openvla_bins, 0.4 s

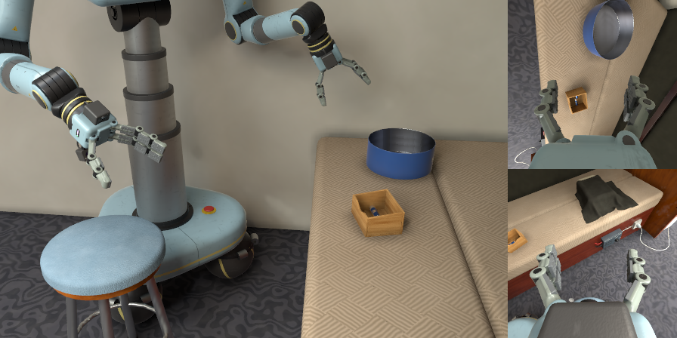R -208 1 899, 72 66 -22, -59 42 -69, 104. L 249 -204 1360, 50 75 44, 86 -46 -20, 104. Camera 693, -2 -89 -45

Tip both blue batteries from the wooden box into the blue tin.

128 128 128 128 128 128 255 137 148 125 151 178 114 255
